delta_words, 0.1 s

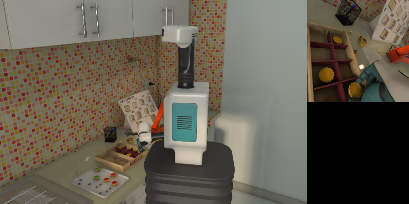R -104 822 1589, 0 100 0, -21 0 98, 18, tips 15 23 124, 15 70 125, 7 43 67, -10 41 60, -22 41 55. Base. Camera 860, -1 29 96, 100 2 0

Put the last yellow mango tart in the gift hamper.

R right 0 close 3t500501500i500498500m500500500r500500500l500500500 B500500500
